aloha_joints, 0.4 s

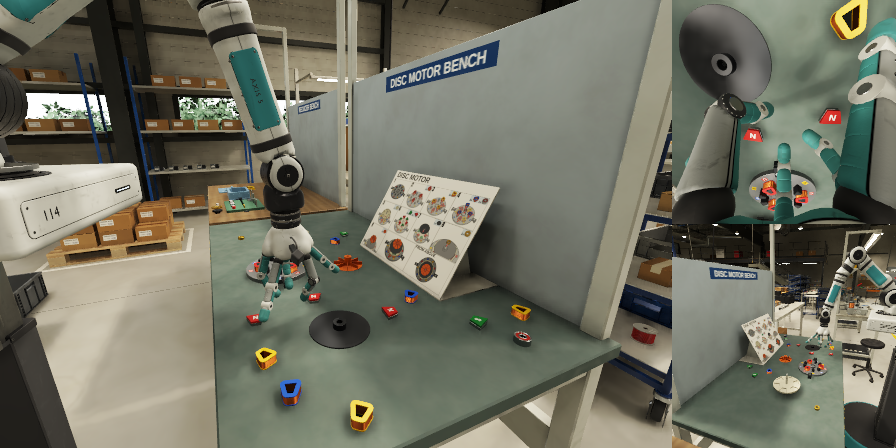R joints -17 39 124 2 15 -119, 455 124 69, 2 1 -100, -69 72 -1, 50, tips 0 -33 146, 112 -36 130, 19 26 146, -19 27 146, -111 -36 130. Torso joints 840. Base. Camera 441 -465 389, 18 94 -28, 98 -19 -1
[-0.298, 0.679, 2.171, 0.032, 0.264, -2.069, 0.31, 0.000, -0.033, 0.146, 0.112, -0.036, 0.130, 0.019, 0.026, 0.146, -0.019, 0.027, 0.146, -0.111, -0.036, 0.130, 0.840, 0.000, 0.000, 0.000]

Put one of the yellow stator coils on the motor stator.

[-0.019, 0.720, 2.118, -0.056, 0.263, -1.739, 0.32, 0.000, -0.034, 0.146, 0.113, -0.037, 0.129, 0.019, 0.026, 0.146, -0.019, 0.027, 0.146, -0.112, -0.037, 0.129, 0.840, 0.000, 0.000, 0.000]
